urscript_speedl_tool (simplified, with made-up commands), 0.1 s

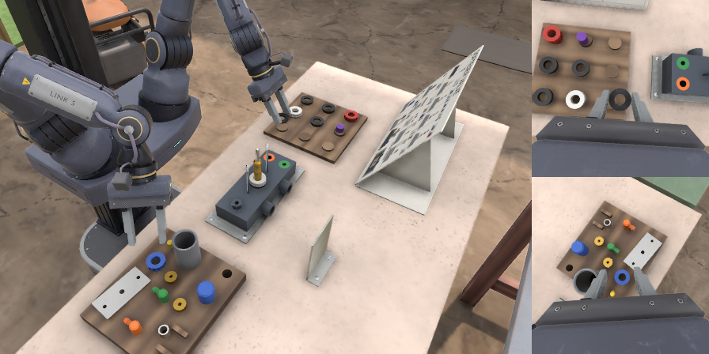R -226 680 464, 5 86 -50, -100 0 -9, 48. L 52 724 906, 42 87 -27, -54 0 -84, 39. Base. Camera 806, 1 73 68, 100 -1 0

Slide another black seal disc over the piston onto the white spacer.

right: speedl(in_tool([0.000, 0.000, 0.000, 0.00, 0.00, 0.00]), a=5)
right: rq_move(143)
left: speedl(in_tool([0.108, 0.201, -0.067, 0.00, 0.00, 0.00]), a=5)
left: rq_move(190)
set_base([0.000, 0.000, 0.00])
